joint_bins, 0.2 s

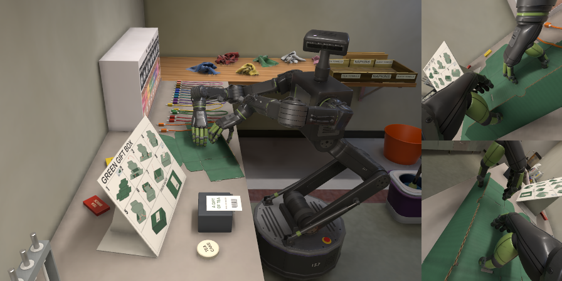R joints 69 19 -53 70 85 -81 -42, 553 -38 17, 1 1 -100, 10 99 1, 81, tips 15 0 124, 21 95 125, 4 96 125, -12 94 122, -28 95 107. L joints 110 30 -108 119 52 -79 100, 497 75 70, 21 3 -98, -98 -5 -21, 64, tips 14 -8 124, 21 -86 126, 4 -87 125, -12 -87 122, -28 -89 109. Torso joints 241. Base. Camera 802 1371 804, -17 -86 -49, -98 19 2

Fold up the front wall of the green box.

128 128 128 128 128 128 128 229 128 127 128 128 128 128 128 128 128 128 128 128 128 128 128 120 125 126 111 127 138 119 129 128 128 128 128 128 128 128 128 128 128 128 128 128 128 128 128 128 128 128
